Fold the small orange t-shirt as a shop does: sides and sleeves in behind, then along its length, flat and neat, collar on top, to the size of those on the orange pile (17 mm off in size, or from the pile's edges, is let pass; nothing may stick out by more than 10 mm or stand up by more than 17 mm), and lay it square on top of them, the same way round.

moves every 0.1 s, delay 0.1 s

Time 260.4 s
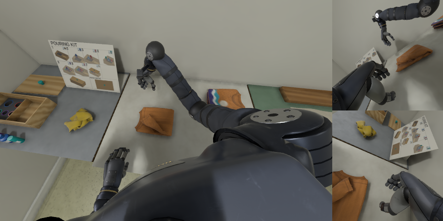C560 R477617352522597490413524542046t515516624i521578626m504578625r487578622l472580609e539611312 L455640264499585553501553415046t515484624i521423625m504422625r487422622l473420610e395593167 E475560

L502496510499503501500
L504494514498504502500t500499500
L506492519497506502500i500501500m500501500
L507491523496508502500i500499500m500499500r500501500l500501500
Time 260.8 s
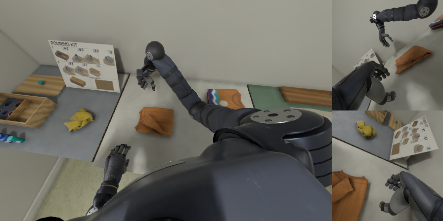C560 R477617352522597490413524542046t515516624i521578626m504578625r487578622l472580609e539611312 L457638269501586551495551414046t515484624i521423625m504422625r487422622l473420610e395596172 E475560

L508491526496509503500t501495500i500502500m500501500
L508491527495509503500t500499500m500502500
L509493527495509503500t500495500m500502500r500501500l500501500
L510495526495510504500t500501500m500502500r500501500l500502500
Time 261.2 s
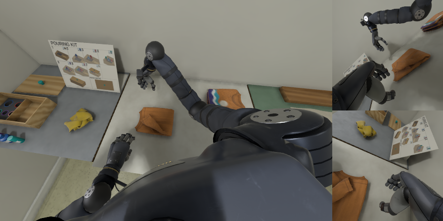C560 R477617352522597490413524542046t515516624i521578626m504578625r487578622l472580609e539611312 L460635279503589546484545412042t515481624i521424625m504423625r487423622l473421610e393601183 E475560

L510497526495510504500t500496500i500502500
L511499526494510504500t500501500i500499500m500499500r500502500
L511500526494510505500t500496500i500502500m500501500
L512501526494511506500t500501500m500502500r500502500l500502500
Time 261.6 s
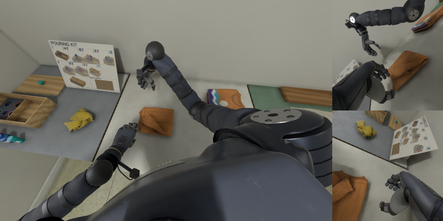C560 R477617352522597490413524542046t515516624i521578626m504578625r487578622l472580609e539611312 L464634291503593538468537413039t515479624i521425625m504425625r487424622l473423610e391606202 E475560

L513502526494511507500t500496499m500501500
L513502526494511507500t500501500i500502500m500502500r500502500e503496552
L513502525494510508500t500496500m500501500
L513502525494510508500t500501500m500502500l500501500
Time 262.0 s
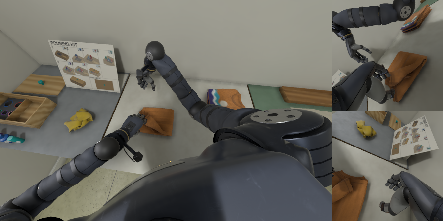C560 R477617352522597490413524542046t515516624i521578626m504578625r487578622l472580609e539611312 L469635302499596528450524417035t515477624i521427625m504426625r487426622l473424610e392607223 E475560

L513502523494510507500t500497500i500501500m500501500
L511503520495509507500t500501500m500502500r500501500l500502500
L509503518496508508500t500497500i500501500m500501500
L509504517496507508500t500501500i500501500m500502500r500502500l500502500
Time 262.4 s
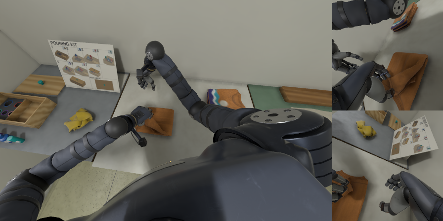C560 R477617352522597490413524542046t515516624i521578626m504578625r487578622l472580609e539611312 L474636312491597520436510424033t515476624i521428625m504428625r487427622l473425610e396603242 E475560

L508506517497507507500t500496500i500502500m500501500
L508507516497507506500t500501500i500501500
L506508512497505506500t500496500i500501500
L505509509498504505500t500502500
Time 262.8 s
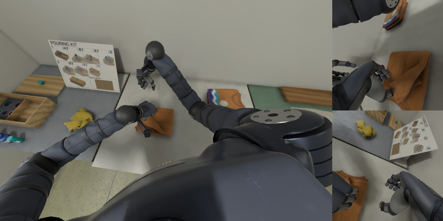C560 R476617352522597490413524542046t515516624i521578626m504578625r487578622l472580609e539611312 L478639319482597516427498431029t515474624i521430625m504429625r487429622l473427610e401600254 E475560

L503509506499503503500
L501509503
L501509502500501500500
L501509501
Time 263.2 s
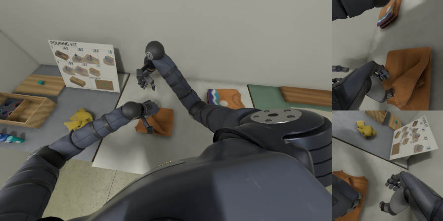C560 R476617352522597490413524542046t515516624i521578626m504578625r487578622l472580609e539611312 L479643322477596515425492435031t515476624i521430625m504429625r487429622l473427610e404600257 E475560

L501510501
L500510501499500501500
L500508501
L500507501500500500500
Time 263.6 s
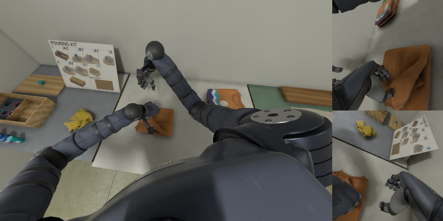C560 R477617352522597490413524542046t515516624i521578626m504578625r487578622l472580609e539611312 L479647323477596514424492435031t515476624i521430625m504429625r487429622l473427610e405601257 E475560

L500505500
L500503499t500496500i500501500r500505500l500505500
Lt501491499i500504500m500502500
Lt501486497i500507499m500504499
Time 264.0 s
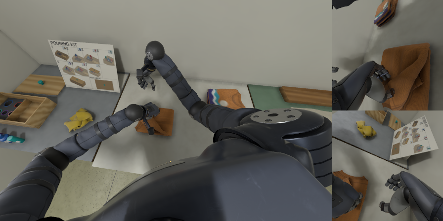C560 R477617352522597490413524542046t515516624i521578626m504578625r487578622l472580609e539611312 L479649323477596514424492435029t515474624i521431625m504430625r487432622l472430610e406602257 E475560

Lt501490498r500503500l500503500
Lt500496500i500503500m500503500r500503500l500503500
Lt499502501r500503500l500503500
Lt499504501i500499500r500503500l500503500
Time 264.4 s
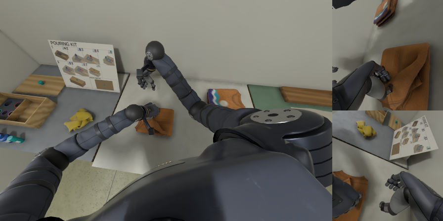C560 R477617352522597490413524542046t515516624i521578626m504578625r487578622l472580609e539611312 L479649323477596514424492435014t516464623i521437625m504434625r487437622l472435610e405602257 E475560

Lm500502500r500503500l500503500
hold
Lt500502501i500500501
Li500500501
L500500500500500501500t500502501m500499501
L501501501497499504500r500501500l500501500
L502502502495498506500m500500501
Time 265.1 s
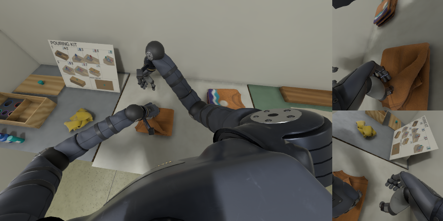C560 R477617352522597490413524542046t515516624i521578626m504578625r487578622l472580609e539611312 L479649323476596514424491435018t515469624i521436625m504435625r487440622l472437610e406602257 E475560

L502502502495498507500m500501500
L502502502495498506500r500501500l500501500
hold
hold
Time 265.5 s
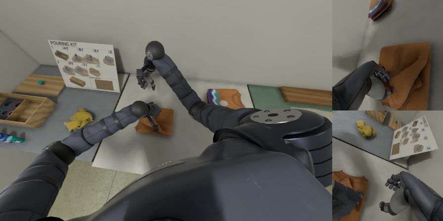C560 R476617352522597490413524542046t515516624i521578626m504578625r487578622l472580609e539611312 L480650324467594505428478434018t515470624i521436625m504436625r487441622l472439610e411601262 E475560

hold
Lr500499500l500499500
Lt500502500i500498500m500499500r500496500l500496500
Lt500503500i500497500m500498500r500492500l500492500
